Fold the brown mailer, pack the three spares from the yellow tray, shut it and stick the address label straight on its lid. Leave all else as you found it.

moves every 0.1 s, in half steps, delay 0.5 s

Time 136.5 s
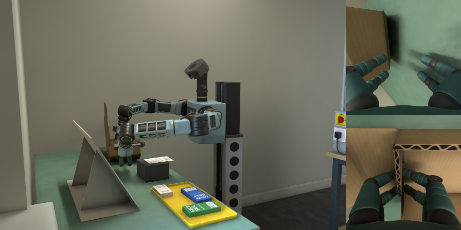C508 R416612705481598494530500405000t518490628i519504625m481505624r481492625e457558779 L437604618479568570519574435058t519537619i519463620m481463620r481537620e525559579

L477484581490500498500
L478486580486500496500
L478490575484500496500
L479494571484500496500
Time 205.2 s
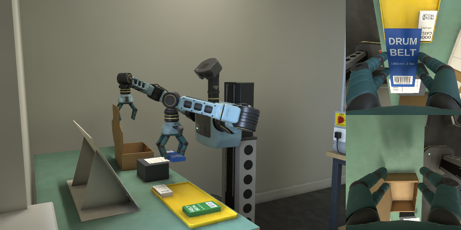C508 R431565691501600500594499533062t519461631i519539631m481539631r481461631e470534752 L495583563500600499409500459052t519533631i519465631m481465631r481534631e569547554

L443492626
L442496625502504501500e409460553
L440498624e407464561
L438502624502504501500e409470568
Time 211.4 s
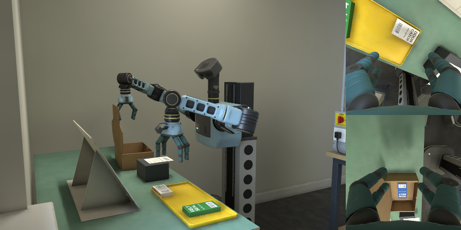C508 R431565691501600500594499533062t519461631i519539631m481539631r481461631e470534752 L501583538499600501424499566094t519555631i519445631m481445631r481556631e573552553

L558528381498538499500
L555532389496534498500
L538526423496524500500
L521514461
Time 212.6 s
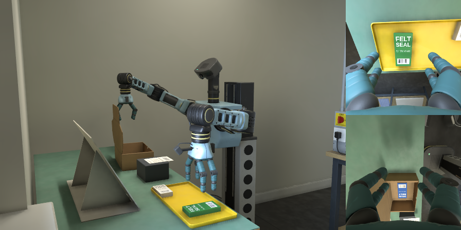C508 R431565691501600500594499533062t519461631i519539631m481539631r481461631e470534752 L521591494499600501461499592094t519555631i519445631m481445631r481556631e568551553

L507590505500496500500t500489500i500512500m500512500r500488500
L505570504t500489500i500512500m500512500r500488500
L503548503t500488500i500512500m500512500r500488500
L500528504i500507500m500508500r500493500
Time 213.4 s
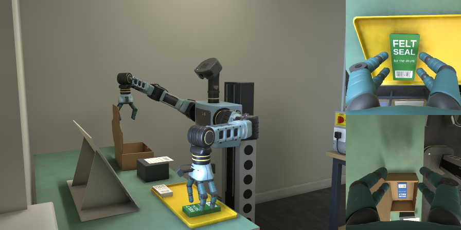C508 R431565691501600500594499533062t519461631i519539631m481539631r481461631e470534752 L522611494500600500460500592051t519534631i519467631m481466631r481533631e572557552

hold
hold
hold
hold
L503510499
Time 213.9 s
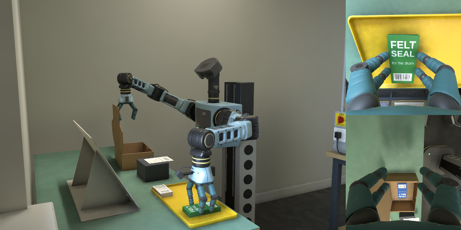C508 R431565691501600500594499533062t519461631i519539631m481539631r481461631e470534752 L522611495500600500460500591050t519533631i519467631m481466631r481532631e572557552

L503498499
L502480501
L498450504
L494424508i500506499m500507499
L495434511t500493499i500507499m500508498r500491498
L499462508t500492499i500508499m500509498r500491498
Lt500500501i500499501m500500501r500501501
Lt500501501i500496502m500496502
hold
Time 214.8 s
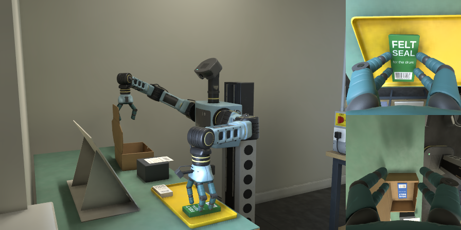C508 R431565691501600500594499533062t519461631i519539631m481539631r481461631e470534752 L522607494500600500460500592039t519530630i519474630m481473630r481527630e572556552

hold
L501486503t500508500i500490500m500490500r500510500
L501474503t500520500i500479500m500479500r500521500
L501464503t500521500i500479500m500479500r500522500
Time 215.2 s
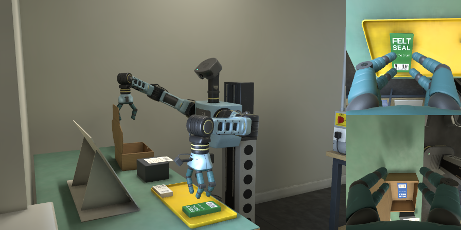C508 R431565691501600500594499533062t519461631i519539631m481539631r481461631e470534752 L521600495500600500460500591031t519525630i519479630m481478630r481522629e572555552

L501462503i500484500r500516500
L503464503t500506500
L501466503
L501474503
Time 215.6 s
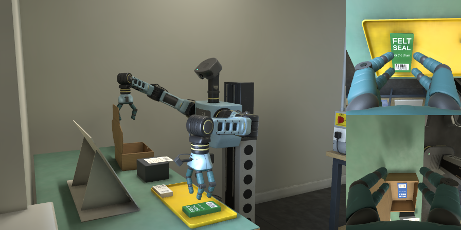C508 R431565691501600500594499533062t519461631i519539631m481539631r481461631e470534752 L521600495500600500460500592043t519530631i519471631m481471631r481529631e571554553

L501486503
hold
hold
hold
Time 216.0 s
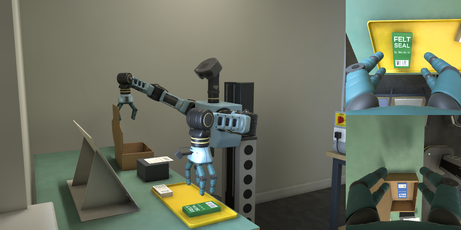C508 R431565691501600500594499533062t519461631i519539631m481539631r481461631e470534752 L521594495500600500460500592079t519548631i519453631m481453631r481547631e570553553

hold
L500498504
L500498506
hold
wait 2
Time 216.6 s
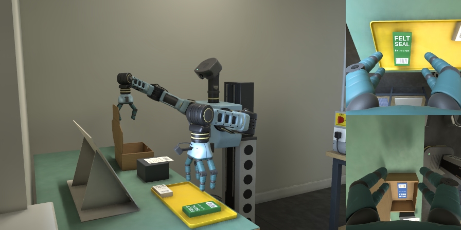C508 R431565691501600500594499533062t519461631i519539631m481539631r481461631e470534752 L521591495500600500460500592080t519548631i519452631m481453631r481548631e570552553

L506538502
L508578501
L509600499
L507592499
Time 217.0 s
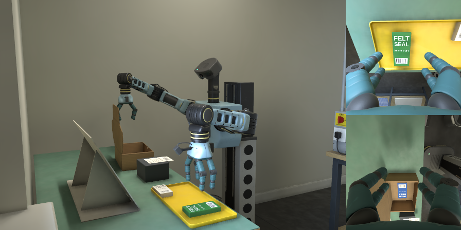C508 R431565691501600500594499533062t519461631i519539631m481539631r481461631e470534752 L521591496500600500460500592080t519548631i519452631m481453631r481548631e570552553

L504568502
L503546503
L500526504
L501514503
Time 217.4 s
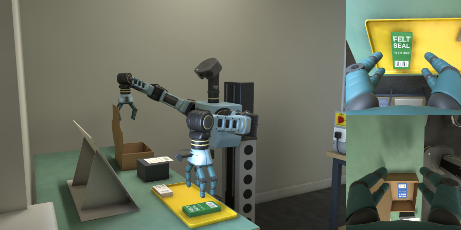C508 R431565691501600500594499533062t519461631i519539631m481539631r481461631e470534752 L522602495501600500460500591080t519548631i519452631m481453631r481548631e572556552

L501506503
hold
hold
hold
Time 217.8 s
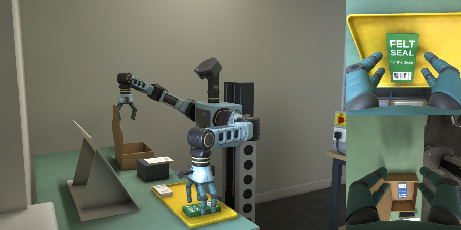C508 R431565691501600500594499533062t519461631i519539631m481539631r481461631e470534752 L522612495500600500460500592080t519548631i519452631m481453631r481548631e573558552

Lt500494500i500505500m500506500r500493500
Lt500488500i500511500m500512500r500487500
Lt500488500i500511500
Lt500488500i500511500m500512500r500488500
Lt500488500i500511500m500512500r500488500
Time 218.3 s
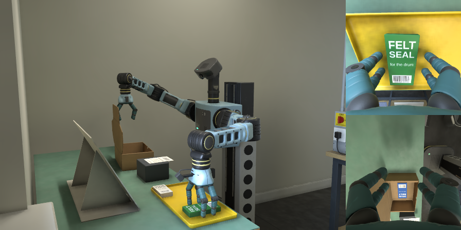C508 R431565691501600500594499533062t519461631i519539631m481539631r481461631e470534752 L522613495500600500460500592080t519548631i519452631m481453631r481548631e574558552

Lt500493500i500512500m500511500r500494500
Lt500499499i500504499m500504499
Lt500496498i500509498m500510498r500491498
L501496503t500492498i500512497m500513497r500486497
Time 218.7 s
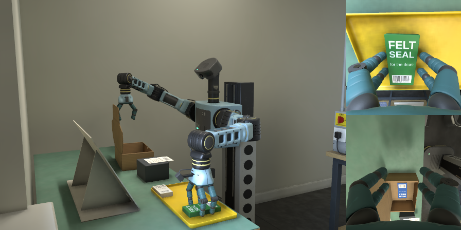C508 R431565691501600500594499533062t519461631i519539631m481539631r481461631e470534752 L522613495500600500460500592057t519536631i519462631m481463631r481536631e574558552

L501484503i500512498
L501466503r500487498
L496438505
L494422508
L494436510
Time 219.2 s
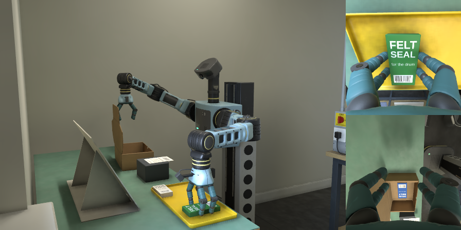C508 R431565691501600500594499533062t519461631i519539631m481539631r481461631e470534752 L522613495500600500460500592052t519533631i519466631m481466631r481534631e574558552

L497464507
hold
hold
hold
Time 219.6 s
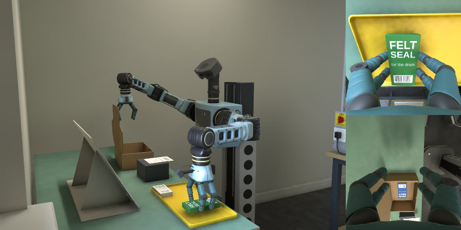C508 R431565691501600500594499533062t519461631i519539631m481539631r481461631e470534752 L522606495500600500460500591051t519533630i519466631m481466631r481533631e573557552

L482480542500488500500
L464464582500476500500
L451452612500468500500
L448452621500466500500
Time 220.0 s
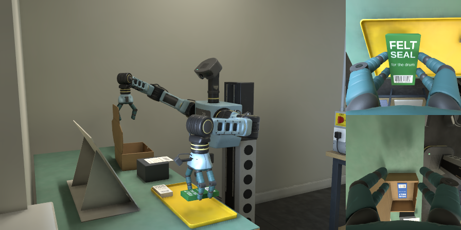C508 R431565691501600500594499533062t519461631i519539631m481539631r481461631e470534752 L521600496500600500460500592051t519533630i519466631m481466631r481533631e572556552

L449456624500466500500
L448460626500464500500e497490501
L450462626502464501500e491484501
L449464628502464501500e480478500
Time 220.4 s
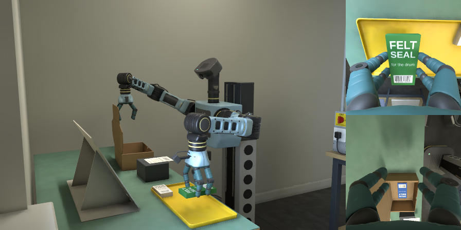C508 R431565691501600500594499533062t519461631i519539631m481539631r481461631e470534752 L517597504500600500452500588051t519533630i519466631m481466631r481533631e576556553

L449468628502464501500
L448470630503464499500
L448474630503464499500
L448476630502464501500
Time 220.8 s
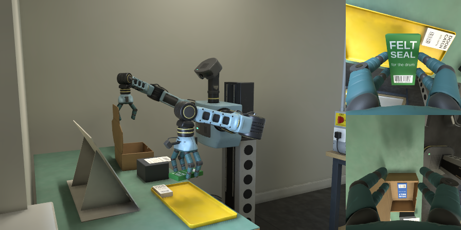C508 R431565691501600500594499533062t519461631i519539631m481539631r481461631e470534752 L508590525500600499435501576051t519533630i519466631m481466631r481533631e577555553

L450480631502464501500
L449480633502464501500e439460511
L447484632502464501500
L447486632502464501500
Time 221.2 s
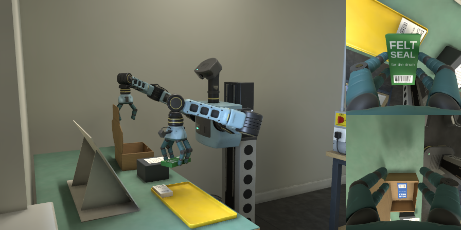C508 R431565691501600500594499533062t519461631i519539631m481539631r481461631e470534752 L499585546500600499421501561051t519533630i519466631m481466631r481533631e571551553

L446488631504464502500
L446492631504466502500
L446494631502466501500e413458542
L446496631502464501500e411458552
